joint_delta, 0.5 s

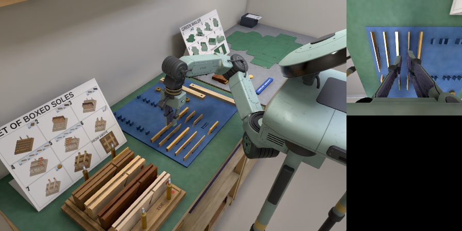R joints 47 110 -60 117 -58 105 -10, 564 111 123, 1 0 -100, 100 1 1, 12. Torso joints 598. Base. Camera 92 779 831, 44 -63 -64, -80 -59 3

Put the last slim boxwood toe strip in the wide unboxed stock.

R729476511578509484341500 B500500500
